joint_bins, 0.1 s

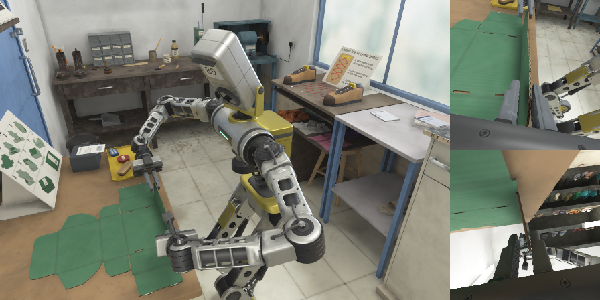R joints 77 62 -95 115 -39 39 -81, 369 -69 892, -6 90 -43, -99 -10 -6, 16. L joints 67 77 -83 107 -32 61 -95, 369 198 892, -6 -90 -44, -99 9 -7, 16. Torso joints 329. Base. Camera 488 925 1563, -33 -81 -48, -92 39 -1

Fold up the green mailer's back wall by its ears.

128 129 128 129 128 128 129 38 128 128 128 127 128 130 128 38 128 128 128 128
